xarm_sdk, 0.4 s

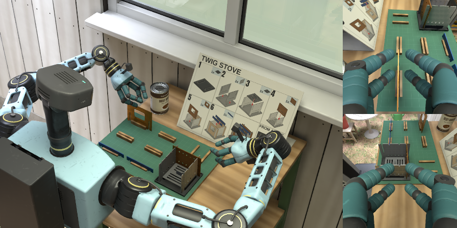R 424 -310 202, 0 82 -58, 100 0 0, 15, tips 19 -15 131, 19 16 131, -19 16 131, -19 -16 131. L 550 99 140, -2 -82 -57, -100 0 4, 15, tips 19 16 131, 19 -15 131, -19 -15 131, -19 15 131. Base. Camera -690 -845 1415, 64 41 -65, 56 -83 2
right.set_servo_cartesian([423.8, -309.8, 202.3, 179.9, -54.8, 90.0])
right.set_gripper_position(112)
right.move_thumb(18.6, -15.3, 130.8)
right.move_index(18.6, 15.5, 131.1)
right.move_middle(-18.6, 15.5, 131.3)
right.move_ring(-18.6, -16.0, 131.0)
left.set_servo_cartesian([550.3, 99.1, 139.9, 176.1, -55.2, -86.8])
left.set_gripper_position(111)
left.move_thumb(18.5, 15.6, 131.2)
left.move_index(18.6, -15.2, 131.2)
left.move_middle(-18.6, -15.4, 130.9)
left.move_ring(-18.6, 15.5, 130.9)
base.move(0.0, 0.0, 0.0)

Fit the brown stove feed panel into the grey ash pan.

right.set_servo_cartesian([423.8, -310.0, 202.1, 179.8, -54.9, 90.1])
right.set_gripper_position(109)
right.move_thumb(18.6, -15.9, 131.5)
right.move_index(18.6, 15.4, 131.3)
right.move_middle(-18.6, 15.8, 131.2)
right.move_ring(-18.6, -16.3, 130.9)
left.set_servo_cartesian([553.4, 98.4, 111.4, 175.6, -55.0, -86.2])
left.move_thumb(18.5, 15.1, 131.0)
left.move_index(18.6, -14.7, 130.8)
left.move_middle(-18.6, -15.5, 130.9)
base.move(0.1, 0.0, 0.0)
